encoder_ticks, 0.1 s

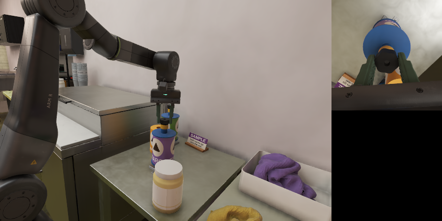R joints 9 25 75 0 80 145, 528 -143 214, 0 0 -100, -43 90 0, 37. Torso joints 279. Base. Camera -89 -456 438, 86 43 -26, 46 -89 4
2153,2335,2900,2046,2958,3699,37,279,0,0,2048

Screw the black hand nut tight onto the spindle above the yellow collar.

2153,2335,2900,2046,2960,3801,23,279,0,0,2048
